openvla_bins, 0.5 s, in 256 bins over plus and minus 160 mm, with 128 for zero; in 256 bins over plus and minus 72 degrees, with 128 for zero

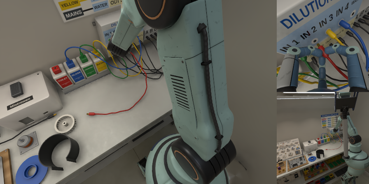R -95 -282 741, -9 -41 91, 75 58 34, 10, tips 0 -10 129, 13 6 133, -13 5 133. Base. Head -32 58. Camera 695, 0 -53 -85

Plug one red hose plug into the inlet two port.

125 125 129 127 127 127 1 128 128 128 128 128 128 128 128 128 128 128 128 128 128
